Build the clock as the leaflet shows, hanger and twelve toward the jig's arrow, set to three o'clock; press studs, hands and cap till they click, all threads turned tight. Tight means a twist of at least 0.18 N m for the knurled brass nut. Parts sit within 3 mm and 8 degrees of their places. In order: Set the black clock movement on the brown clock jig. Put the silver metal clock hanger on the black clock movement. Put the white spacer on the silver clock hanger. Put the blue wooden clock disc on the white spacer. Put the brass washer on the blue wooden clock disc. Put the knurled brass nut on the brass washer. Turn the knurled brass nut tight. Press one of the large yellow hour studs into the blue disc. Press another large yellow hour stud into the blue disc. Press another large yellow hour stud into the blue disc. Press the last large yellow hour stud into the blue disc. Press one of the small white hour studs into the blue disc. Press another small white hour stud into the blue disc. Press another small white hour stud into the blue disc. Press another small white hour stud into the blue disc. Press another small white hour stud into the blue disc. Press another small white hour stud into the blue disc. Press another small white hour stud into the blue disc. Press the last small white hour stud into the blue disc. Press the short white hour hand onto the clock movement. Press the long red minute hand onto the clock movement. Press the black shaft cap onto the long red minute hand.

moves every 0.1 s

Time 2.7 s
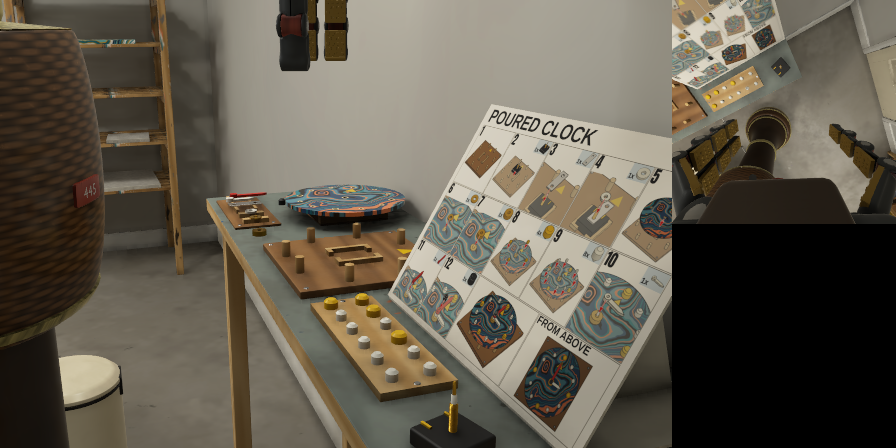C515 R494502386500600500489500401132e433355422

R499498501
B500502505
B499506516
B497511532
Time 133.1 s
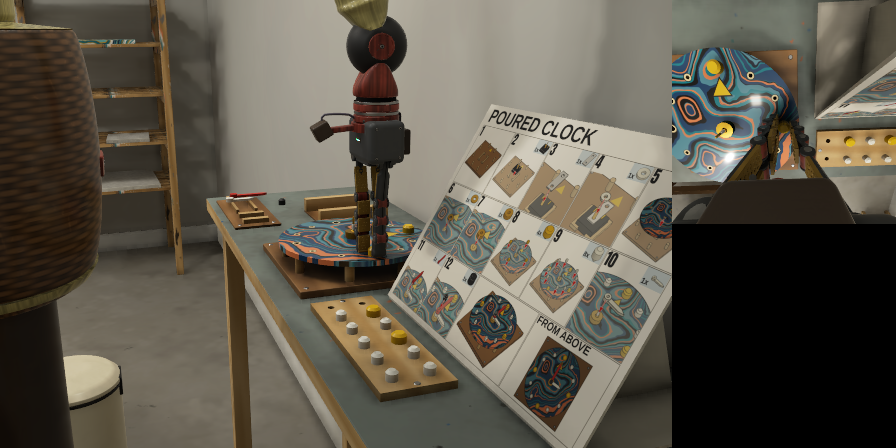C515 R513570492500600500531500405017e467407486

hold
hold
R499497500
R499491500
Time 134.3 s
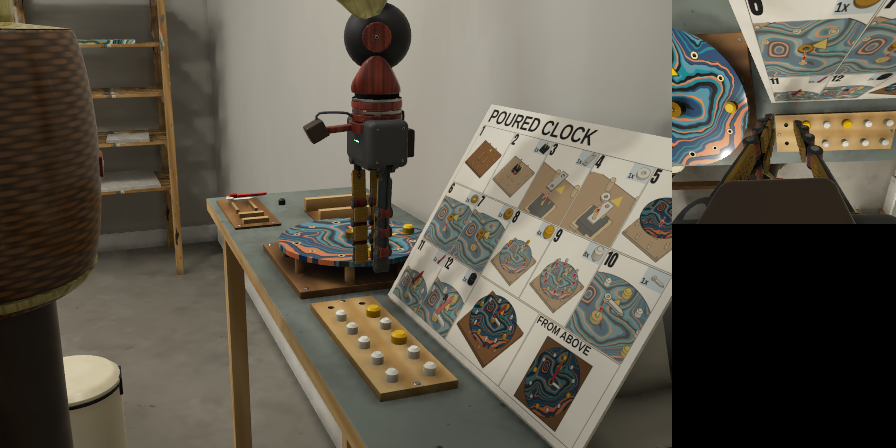C515 R512567469500600501531501405031e466404469

R496510471
R497509481
R498508489
R499505495
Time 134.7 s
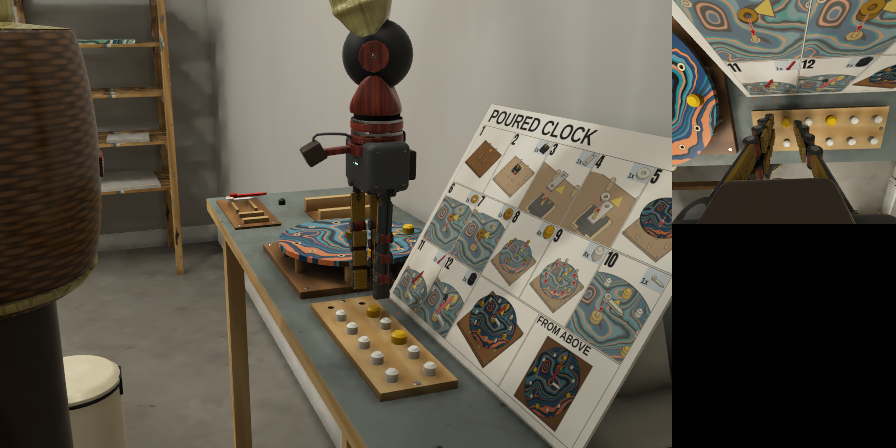C515 R511572457500600501531501405031e467408462

hold
hold
hold
hold
hold
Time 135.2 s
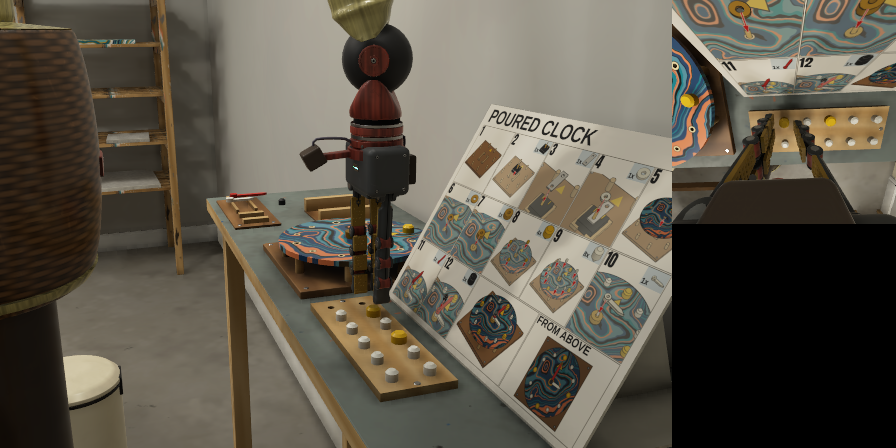C515 R511573456500600500531500405031e468409462

R499505500
R498512499
R497513500
R498509500500500500469
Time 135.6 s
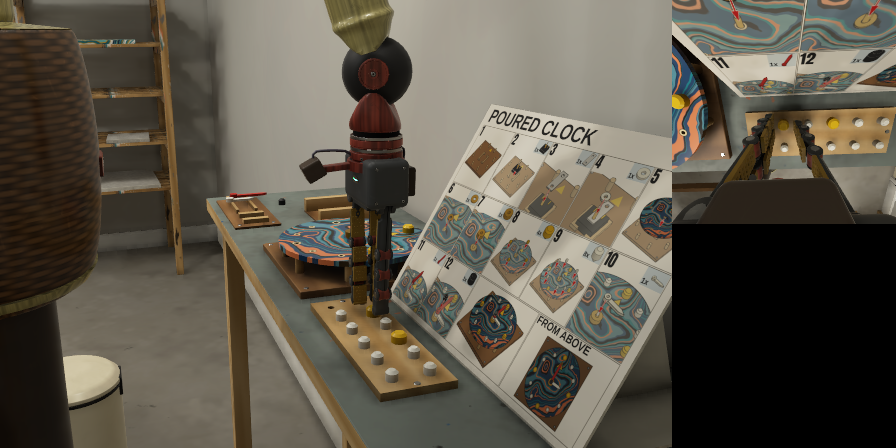C515 R511577456500600500531500405031e469412462

R500503501
R499501501
hold
hold
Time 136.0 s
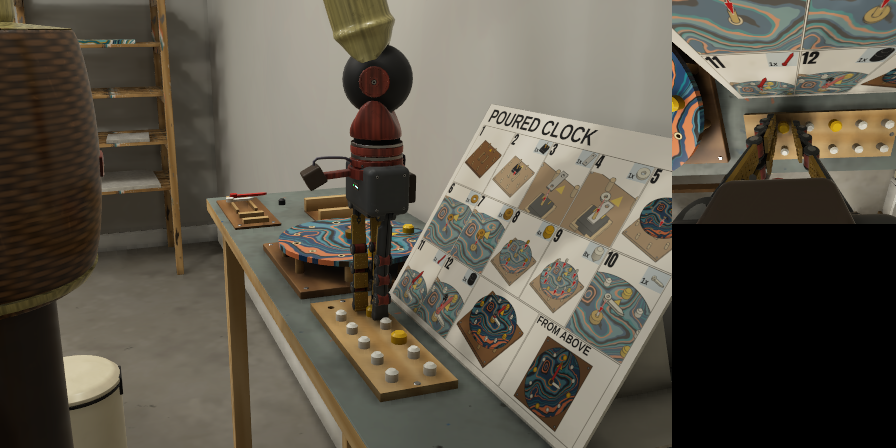C515 R511579456500600500531500405021e469414462

hold
R499498500
hold
R499496500
